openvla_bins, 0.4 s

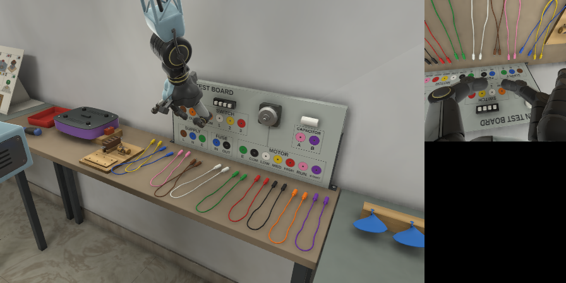R -70 -69 975, 12 59 80, -83 -39 41, 25, tips 0 -27 158, 30 125 157, 0 22 160, -30 125 157. Camera 601, 2 -89 -45

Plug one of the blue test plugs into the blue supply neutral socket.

111 137 156 140 136 129 30 128 129 128 128 128 127 128 127 128 128 128 127
